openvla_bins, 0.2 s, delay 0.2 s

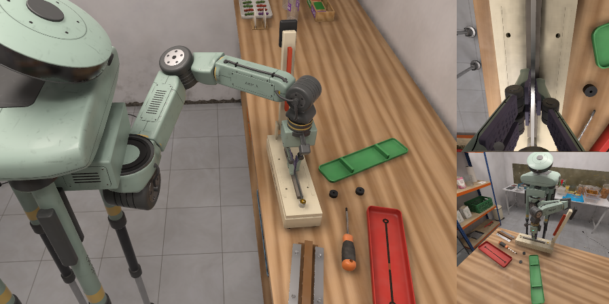R 186 38 1133, 2 73 68, 100 -7 5, 4. Base. Camera 889, -1 -73 -68

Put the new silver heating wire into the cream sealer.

128 128 128 128 128 128 30 128 128 128
